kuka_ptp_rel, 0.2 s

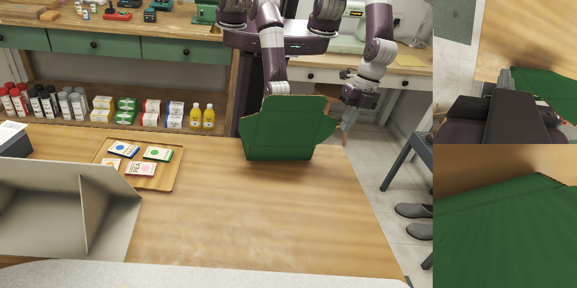R joints -15 73 5 61 3 51 10, 522 -60 837, -18 -1 -98, 5 -100 0, 60. L joints 0 44 19 68 13 39 -3, 592 159 977, 17 -14 -98, 10 -98 16, 0. Torso joints 769. Base. Camera 1343 -243 1473, -78 2 -62, -3 100 7

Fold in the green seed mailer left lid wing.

R: PTP_REL {A1 -0.03, A2 0.06, A3 -0.04, A4 -0.08, A5 -0.02, A6 0.07, A7 0.04}
R: GRIP(60.1)
L: PTP_REL {A1 -1.43, A2 -2.75, A3 1.92, A4 3.30, A5 0.97, A6 -2.66, A7 0.22}
L: GRIP(0.3)
